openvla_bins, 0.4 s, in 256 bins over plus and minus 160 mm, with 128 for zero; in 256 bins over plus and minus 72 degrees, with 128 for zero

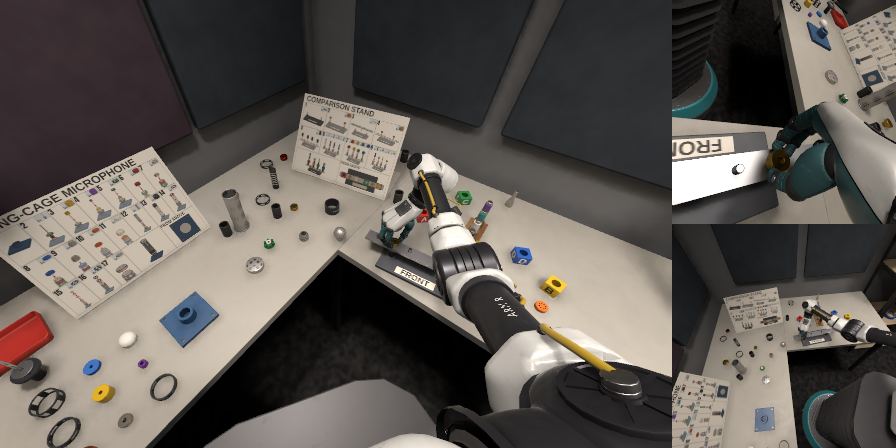R 172 51 825, 0 66 75, -93 28 -25, 20, tips 15 26 124, 24 60 125, 6 62 126, -10 40 63, -21 39 57. Base. Head -18 48. Camera 736, 0 -66 -75

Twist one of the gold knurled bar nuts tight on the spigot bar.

128 129 128 128 170 174 14 128 131 127 127 127 128 128 127 127 128 128 124 128 129 126 128 128 128 128 128
